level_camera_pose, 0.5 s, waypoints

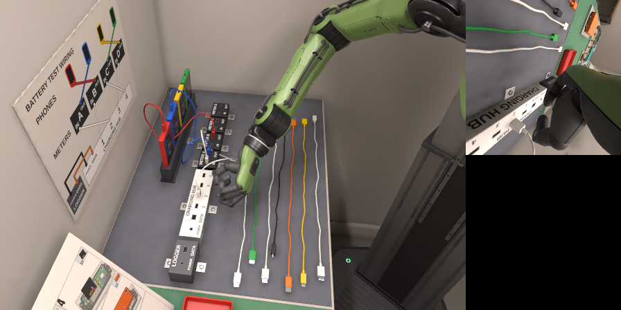R -48 745 586, -89 44 -7, 22 29 -93, 8, tips 17 31 105, 18 64 107, 7 44 73, -10 40 65. Base. Camera 824, 0 73 69, 100 0 0
R488686397411544493522529407008t500500500i500500500m500500500r500500500 B500500500

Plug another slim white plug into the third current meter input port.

R490682399406532511515568428010t500499501i500501501m500500502r500500501
